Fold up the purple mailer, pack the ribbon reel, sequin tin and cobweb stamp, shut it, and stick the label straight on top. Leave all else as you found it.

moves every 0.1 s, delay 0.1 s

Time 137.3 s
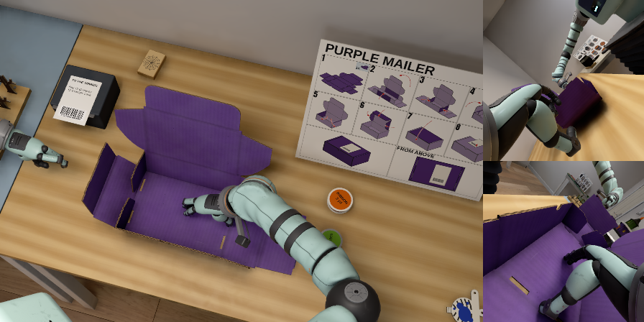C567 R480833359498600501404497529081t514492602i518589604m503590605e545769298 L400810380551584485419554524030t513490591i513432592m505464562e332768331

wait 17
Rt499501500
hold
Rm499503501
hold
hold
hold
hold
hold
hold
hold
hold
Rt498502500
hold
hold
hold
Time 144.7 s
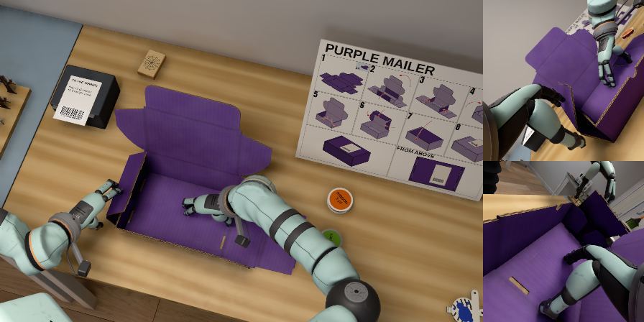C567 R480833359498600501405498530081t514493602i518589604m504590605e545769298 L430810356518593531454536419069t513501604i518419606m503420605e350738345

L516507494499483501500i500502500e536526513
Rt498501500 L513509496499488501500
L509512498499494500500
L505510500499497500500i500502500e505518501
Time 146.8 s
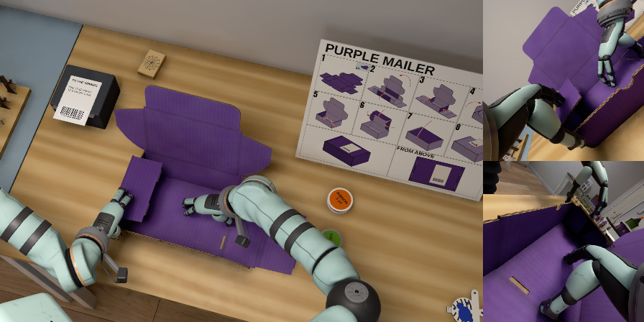C567 R480833359498600501405497530081t513493602i518589604m503590605e545769298 L436816354510594533474534410068t513501604i518420605m503420605e366752350

hold
hold
Rm500501501
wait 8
Li500502501
Rm499501501
hold
hold
hold
hold
hold
Li500502500
hold
hold
R501506500
R509492500500501503500m499500501
R518477499501502506500
R527470496502501505500t500498501m500499500e520486482
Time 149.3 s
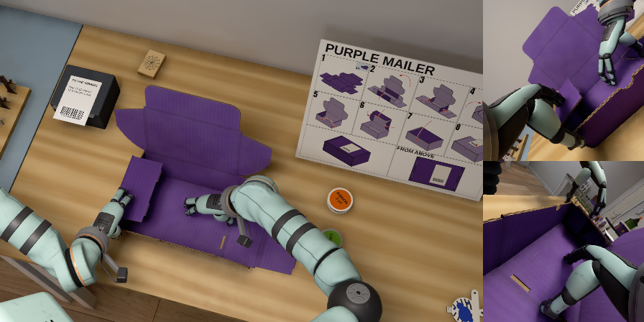C567 R481832359496600501405495530081t512494602i518589604m503591606e547769297 L436816354510594533474534410068t513501604i518421605m503420605e366753350

R536473491501500503500t501496501e521485479
R541476489
R544480489m501500499 L499500499i500500499
R545481490500500500500 Li500501500
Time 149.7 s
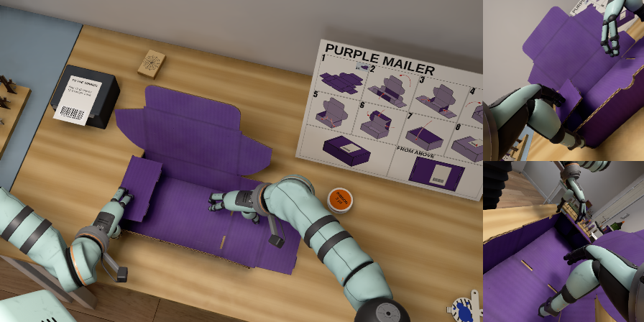C567 R496821356490599503406490531081t512490603i518589604m503590606e556763287 L436816354510594533474534410068t513501604i518421605m503420605e365752350

R545481491 Li500501500
R542482496499501501500
R539486505499503502500
R532491521498506503500e494499512
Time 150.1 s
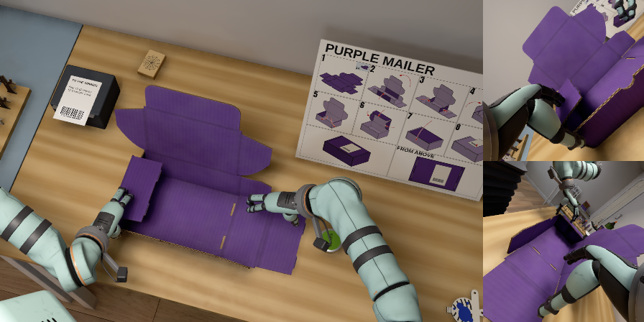C567 R516812353489599504406489532081t513490603i518589604m504590605e562758278 L436816354510594533474534410068t513501604i518420605m503420605e365752350

R526495536498509504500e485507526
R522496543498510504500e477517534
R518498543498510504500e470520538
R502499535497508504500e467516536
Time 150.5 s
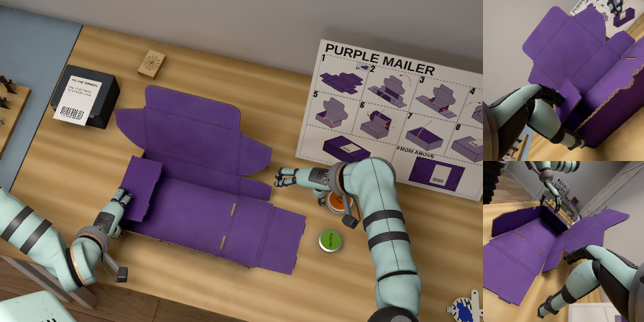C567 R530810367483598502411483543081t513490603i518589604m504590605e557761287 L436816354509594533474534410068t513501604i518420605m503420605e365752350

R485500527497504503500e468510532
R471500519497500502500e471505527
R461500515497498502500
R458500513497498503500 Li500501501
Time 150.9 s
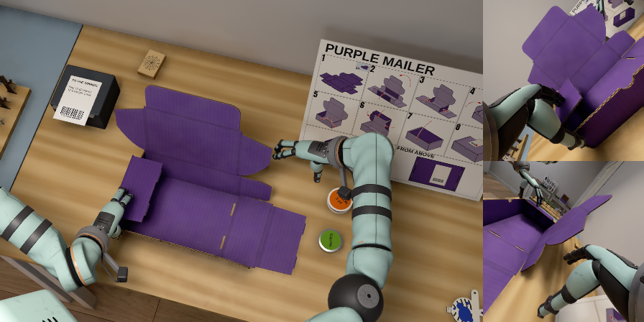C567 R523810381476597498415480549081t513490603i518589604m504590605e541766303 L436816355509594533474534410068t513501604i518421605m503420605e365752350

R461500512497498503500
R476499506498498501500
hold
hold
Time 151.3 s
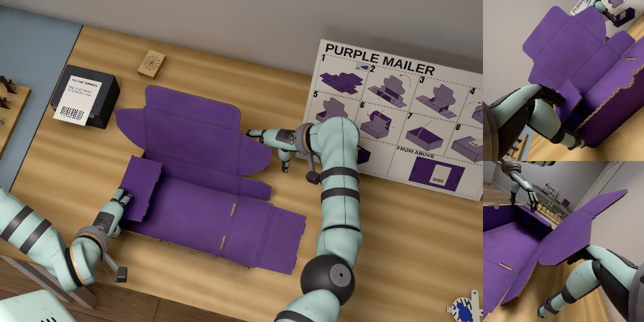C567 R510810385473596493414480547081t513490603i518589604m504590605e534766308 L436816355510594533474534410068t513501604i518421606m503420605e365752350

R500499498
hold
hold
Li501500500
